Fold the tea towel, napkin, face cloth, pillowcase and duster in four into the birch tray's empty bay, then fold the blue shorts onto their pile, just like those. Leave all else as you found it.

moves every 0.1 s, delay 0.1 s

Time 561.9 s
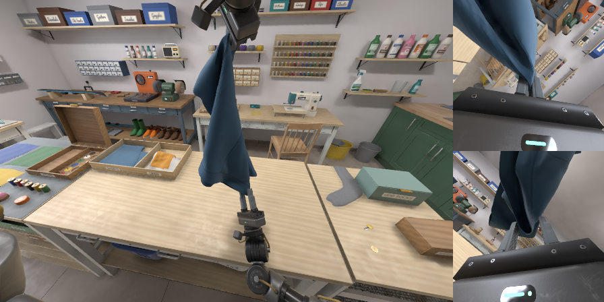C535 R520623350484436575548429449042e573647256 L505505371494556583458423549004e456477284

hold
R500499500500500500486
hold
hold
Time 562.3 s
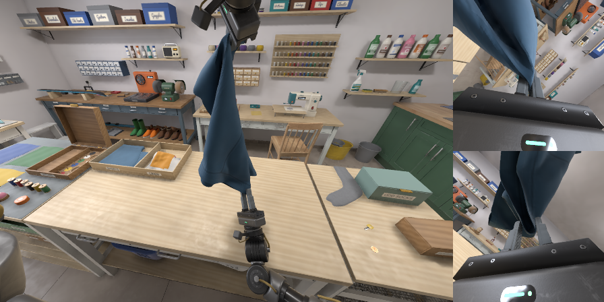C535 R520623350485436575548429449028e573647256 L505505371494556583458423549004e456477284

R500500499
R500500499500500500486
hold
R500500500500500500497
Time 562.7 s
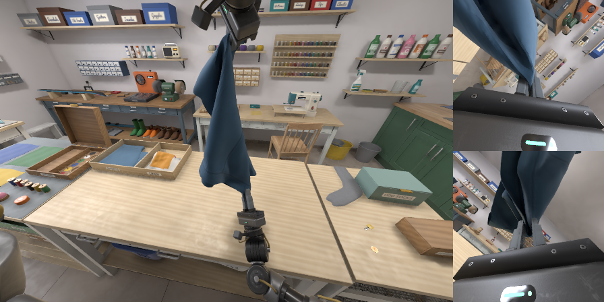C535 R520623350484436575548429449014e573647256 L505505371494556583458423549004e456477284

R500500500500500500493
hold
R500499499500500500509
hold
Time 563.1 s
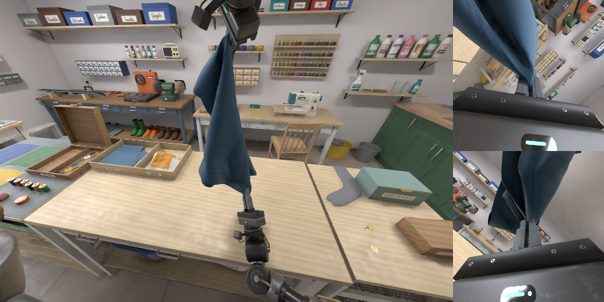C535 R520623350485436575548429449005e573647256 L505505371494556583458423549004e456477284

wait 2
R500500500
R500500500500500500493
R500500500500500500493
R500500500500500500493
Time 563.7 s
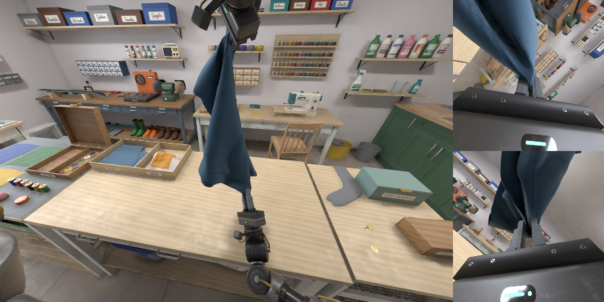C535 R520623350484436575548429449014e573647256 L505505371494556583458423549004e456477284

hold
R500499499500500500495
hold
hold
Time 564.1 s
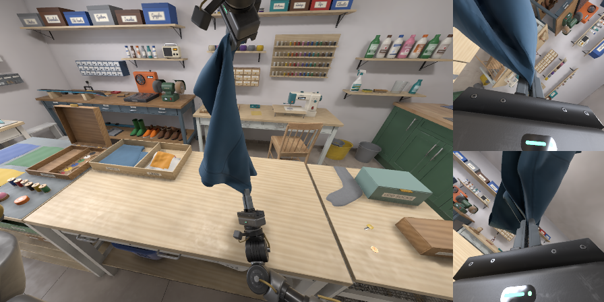C535 R520623350485436575548429449004e573647256 L505505371494556583458423549004e456477284

hold
R500500500
hold
hold
hold
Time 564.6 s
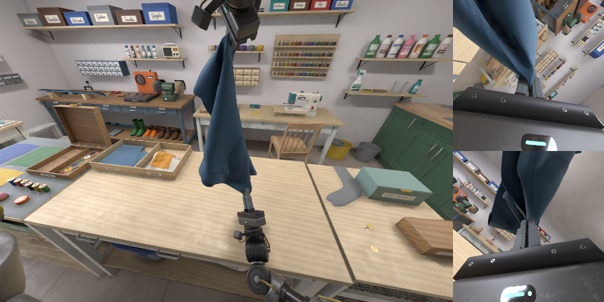C535 R520623350484436575548429449003e573647256 L505505371494556583458423549004e456477284

hold
hold
hold
R504496499501502494500 L497501499500501500500
R508493498501505488500 L495503499500503500500
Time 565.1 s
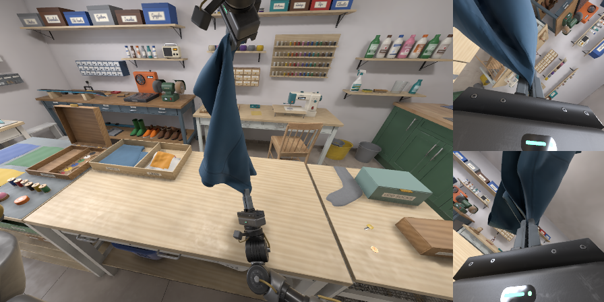C535 R520623350484436575548429449003e573647256 L505505371494556583458423549004e456477284

R512491498502506484500 L494504500500504499500
R511490498502506484500 L494504500500504499500
R511489498502505484500 L493504500500504499500
R511489498501505485500e532487507 L493504499500504499500
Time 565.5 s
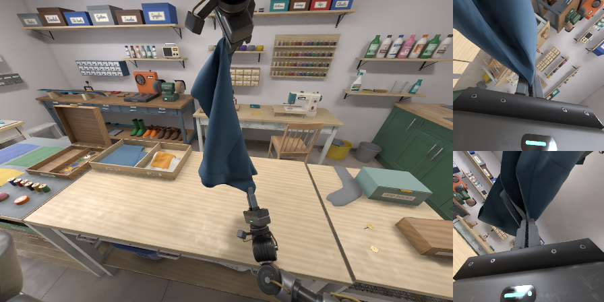C535 R524619349477439576528422445003e587643258 L502507371499555583460423551004e449477286

R512490498501506485500e531486507 L493504499500504499500
R511490498502506485500 L494504499501504500500
R511490498502506484500 L494505499501504500500
R511490498501506484500 L493505499500503499500
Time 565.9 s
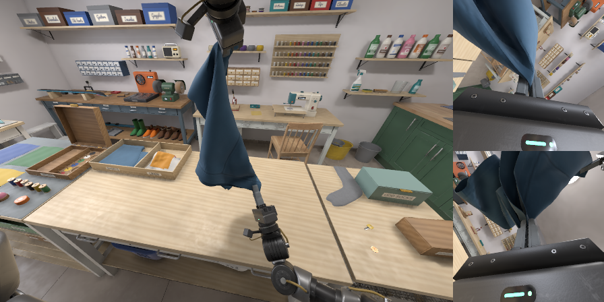C535 R528616348472442577510419442003e596639259 L500508371504555583462423552004e443477287

R511490498501506484500 L493504500500503499500
R511490498502505485500 L494504500500504500500
R512490498502505485500 L493504499500504500500
R511490498501506485500 L493504499500504499500
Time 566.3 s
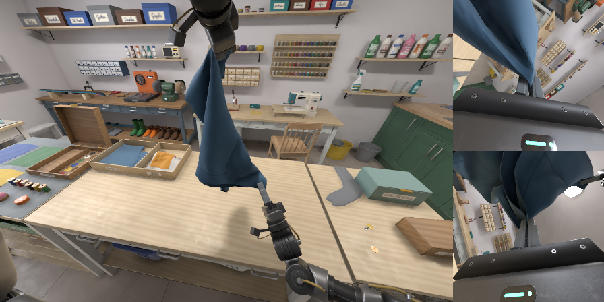C535 R533612348466448578487420441003e606634260 L497511371508554583464423553004e437477288

R511490498501506485500 L493504499500504499500
R511489498501506485500e522482503 L494504499500504499500
R512489498502506484500 L493504500500504500500
R511490498502506484500 L494505500500504500500
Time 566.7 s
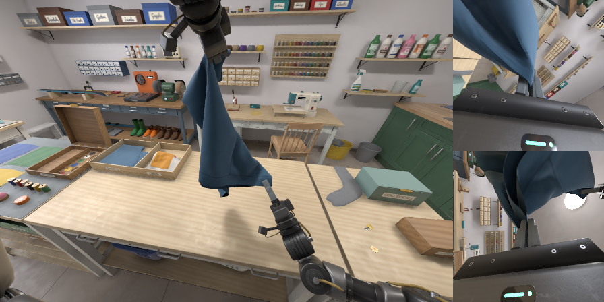C535 R537608347462455581467425442003e616627260 L495512371513554583466424555004e430478290

R511491498501506485500 L494505500500504500500
R511490498501506485500 L493504499501503499500
R511490498501505485500 L493504499501503499500
R511490498501505484500 L493504499500504499500
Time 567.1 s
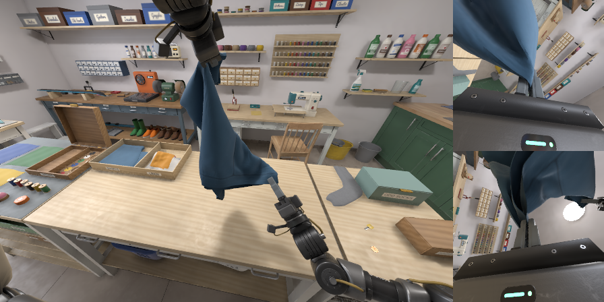C535 R542604346460462583447436445003e623621260 L492514371518554583469423556004e424480291

R511490498502506484500 L494504500500504500500
R511490498502506485500e515482499 L493504500500504500500
R511490498501506485500 L494505500500504500500
R512488499501505485500 L493505499500504499500
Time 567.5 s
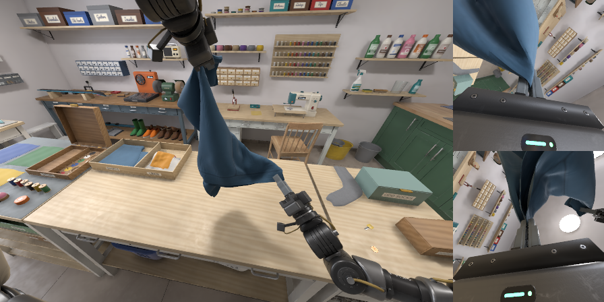C535 R547600345459470586429452449003e631612259 L489517371523553582472423558004e416483293

R511481500500503484500 L493509498500506499500e478515511
R511473501499500483500 L492514497500508499500
R511468501497499483500 L491517498500509499500
R510467502497498483500 L491518498500508499500
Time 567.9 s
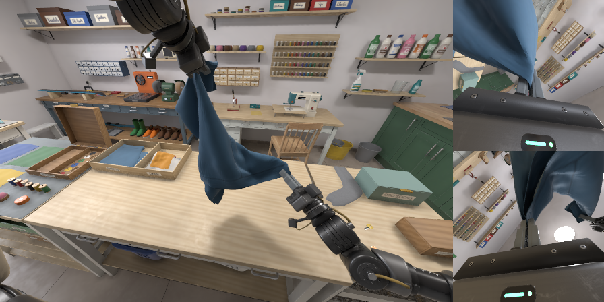C535 R551591346456480588418469452003e640598258 L487521371531552579476424560004e406489297

R510467501497498483500 L492517497501508499500
R511467500497498483500e520440495 L493517496500509499500
R512467501497498483500e517439493 L493517496500509499500
R511468501497498483500e512440493 L492517497500509499500
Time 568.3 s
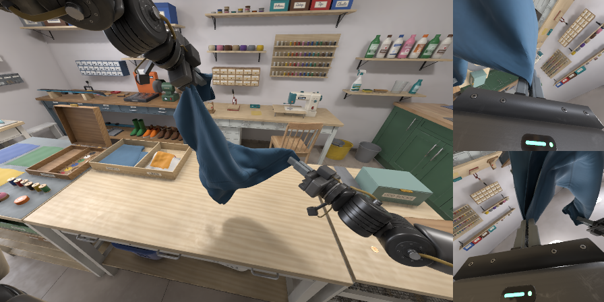C535 R555580346452493587414484451003e646581257 L484527370539551576481423561004e398494299

R511468502497498483500 L492517497500509499500
R511468501497498483500 L491517498500509499500
R512467502497499483500 L492517497500509499500
R511468501497499483500 L492518497500509499500
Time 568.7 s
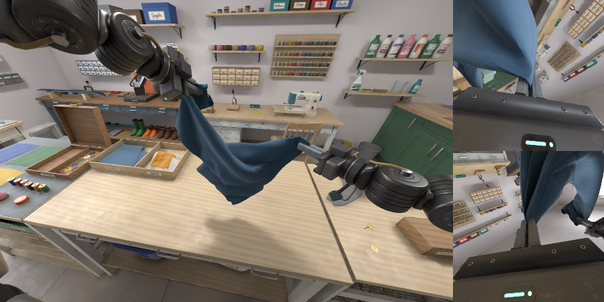C535 R560567347449508586414501449003e650559254 L481534369549551571487424563004e389503301

R511467502497499483500 L493518496500509499500
R510468502497498483500 L493518497500508499500e480522501
R502470504498497483500 L497523498500508499500e484520502
R494472505500496483500 L502528498500507498500e488521505
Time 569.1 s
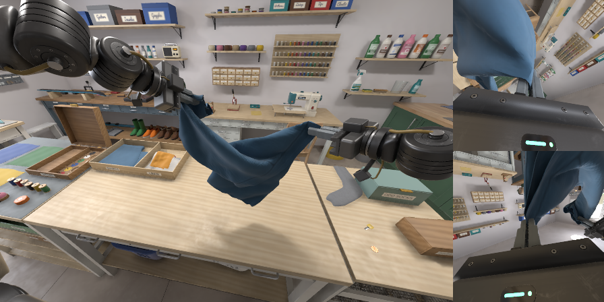C535 R564554348451523584417519447003e649542252 L478541368558550565493424564004e380512302

R488474507501496484500 L505531499500507498500e491522508
R487474509502496485500 L505532500500506498500e492523509
R487474509502496485500 L505532499500507498500e493523508
R487473507502495484500 L505532498500507498500
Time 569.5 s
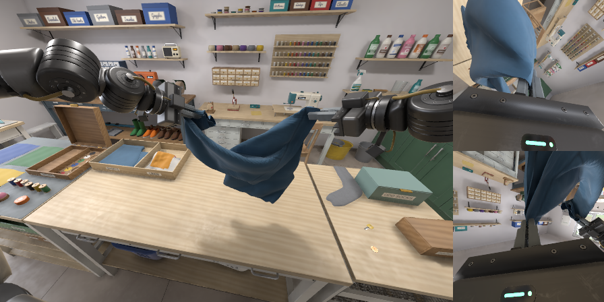C535 R561543350453533582426536443003e642528256 L479553368565548559498424565004e376521305

R487472506502495484500e477467507 L505531498500507498500
R487472506502495485500e475466507 L505531498500506499500
R487473507502496485500 L505532498500506499500
R487473508503496485500 L505532498500507498500
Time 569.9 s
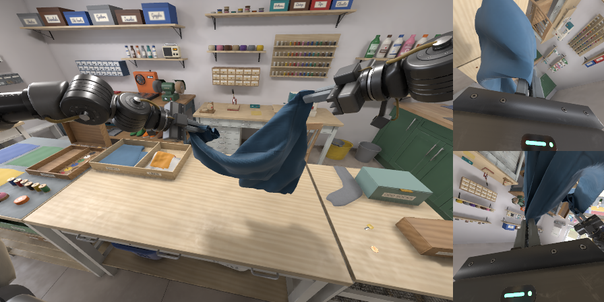C535 R556533353455542579440552439003e633516259 L481566368571546553501424565004e374530308

R487474508503495484500 L505532499500507498500
R487473508502495484500 L505531499500507498500
R487473507502496485500 L505531499500506498500
R488473506502496485500 L505531498500506498500e500518506
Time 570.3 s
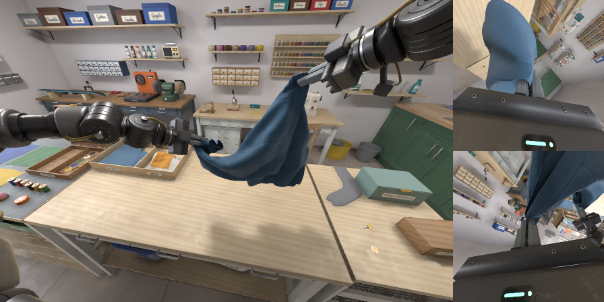C535 R550523357460549577457564437003e622505262 L484579367576545546505424564004e373539311

R488472506502495485500 L505531498500506498500e503517507
R487472507502495484500 L505531498500507498500
R487473508502496484500 L505532498500507498500
R487475507502496485500 L505530498500506499500
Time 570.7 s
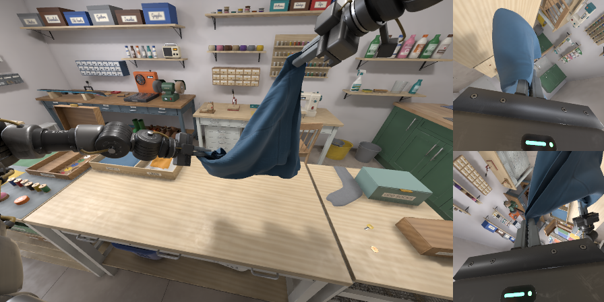C535 R545510360467556576478574436003e604492264 L486593367582542539509424564004e374548315

R492483504502497491500 L502519499500504499500
L501507499
hold
hold
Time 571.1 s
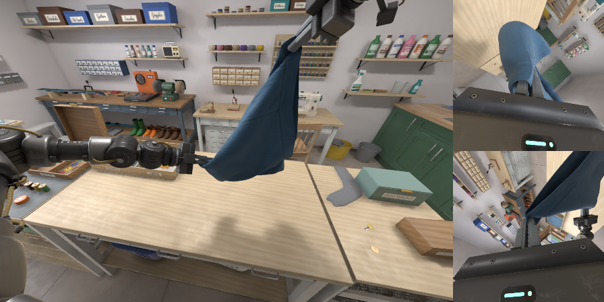C535 R542505362471559575489576436003e599488263 L487600367585541535511423563004e375552315

R502499499
hold
hold
hold
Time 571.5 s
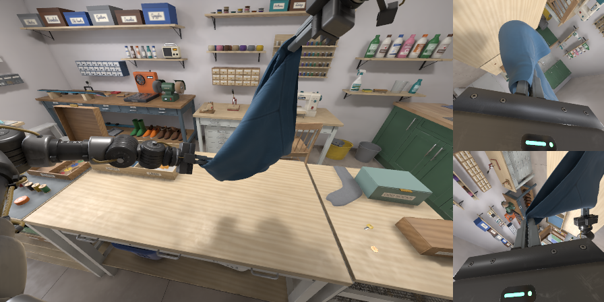C535 R542505362470558576488576437003e598489264 L487600367584541535511424563004e374552316

hold
hold
hold
hold
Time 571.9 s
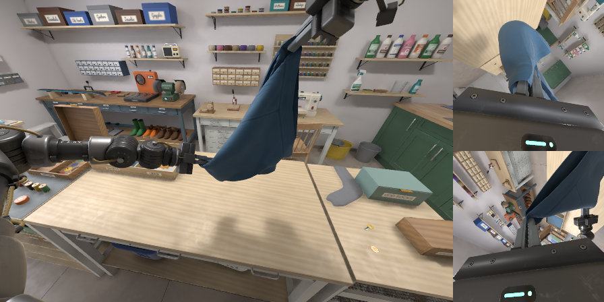C535 R542505362470558576488576437003e598489264 L487600367584541535511424563004e375552316

hold
hold
hold
hold
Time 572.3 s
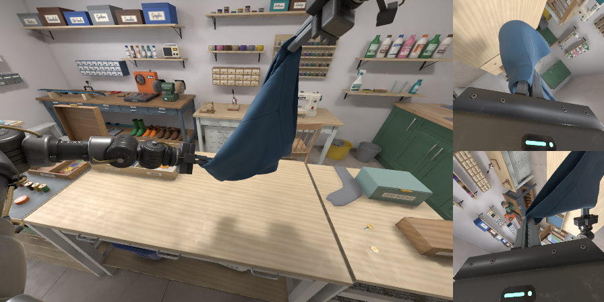C535 R542505362470558576488576437003e598489264 L487600367584541535511424563004e375552315

hold
hold
hold
hold
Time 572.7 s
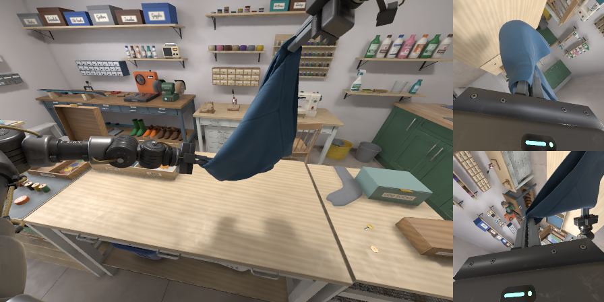C535 R542505362470558576488576437003e598489264 L487600367584541535511424563004e374552316

hold
hold
hold
L500501499500500500511
